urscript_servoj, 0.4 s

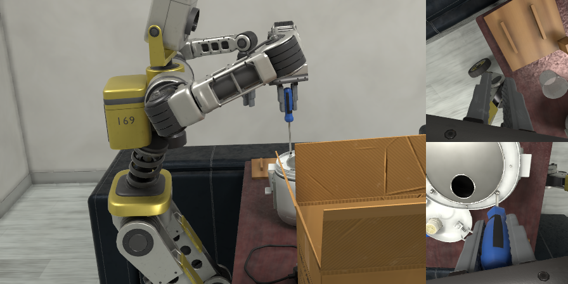R joints 114 8 -93 93 -68 89 -12, 373 43 322, 3 0 -100, -99 -11 -3, 24. L joints 96 96 -87 127 96 -98 74, 290 390 243, -1 0 -100, 69 -73 0, 15. Torso joints 395. Base. Camera 128 -1618 817, 1 94 -33, 100 -4 -7
servoj([1.9824, 0.1326, -1.6227, 1.6275, -1.1912, 1.5508, -0.2033]) # right
rq_move(200) # right
servoj([1.6823, 1.6791, -1.5119, 2.2130, 1.6684, -1.7191, 1.2994]) # left
rq_move(221) # left
set_torso([0.395])
set_base([0.000, 0.000, 0.0000])

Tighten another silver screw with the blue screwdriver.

servoj([2.0575, 0.0894, -1.7258, 1.5870, -1.0995, 1.4934, 0.7044]) # right
rq_move(255) # right
servoj([1.6821, 1.6774, -1.5120, 2.2104, 1.6685, -1.7195, 1.2986]) # left
set_base([0.000, 0.000, -0.0001])
